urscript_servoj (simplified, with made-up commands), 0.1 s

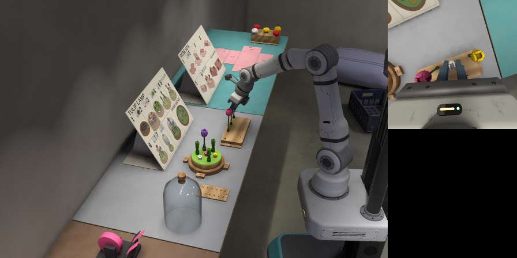R joints 42 13 112 8 35 -18, 461 -342 96, 31 -17 -94, -50 -86 -1, 18. Torso joints 332. Camera 546 1463 1209, 4 -83 -56, -100 -4 -1
servoj([0.7410, 0.2196, 1.9567, 0.1389, 0.6178, -0.3114])
rq_move(213)
set_torso([0.332])

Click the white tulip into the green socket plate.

servoj([0.7404, 0.1998, 1.9376, 0.1314, 0.6555, -0.3018])
rq_move(218)
